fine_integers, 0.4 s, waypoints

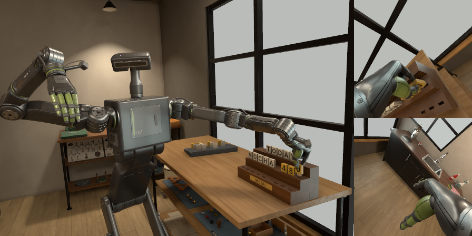R 304 -387 466, 0 0 -100, 100 0 0, 96, tips 15 -12 123, 21 106 124, 4 106 125, -13 107 122, -28 104 102. L 594 474 161, -21 12 -97, -24 -97 -6, 1, tips 16 -34 124, 16 -56 125, 6 -45 63, -10 -43 56, -22 -42 51. Base. Camera 1165 -591 566, -80 58 -15, 59 80 -6
30376,-38745,46574,-22198,-22212,-3,9600,1497,-1206,12306,2111,10566,12424,396,10633,12532,-1254,10669,12162,-2815,10436,10222,59388,47397,16145,-30103,3517,3423,113,1557,-3423,12418,1607,-5585,12520,643,-4487,6297,-1023,-4272,5608,-2220,-4232,5057,0,0,0

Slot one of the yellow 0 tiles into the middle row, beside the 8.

30356,-38713,46580,-22206,-22217,-12,9600,1492,-1200,12307,2112,10562,12425,393,10631,12533,-1256,10666,12164,-2816,10434,10224,59435,47521,15186,-30103,3514,3424,1,1657,-4923,11918,1815,-4298,12025,636,-4476,6357,-1054,-4211,5571,-2184,-4235,5042,-15,-7,0
